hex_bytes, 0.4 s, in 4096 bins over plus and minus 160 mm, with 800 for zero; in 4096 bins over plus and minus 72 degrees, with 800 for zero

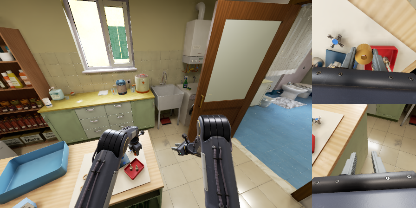R 144 684 522, -51 64 58, 75 0 66, 34. L -157 736 511, 0 100 0, 72 0 -69, 36. Base. Camera 823, 0 51 86, 100 0 0

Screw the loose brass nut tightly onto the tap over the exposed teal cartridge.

800800800800800800B0E54854152780080463BFFF800800800
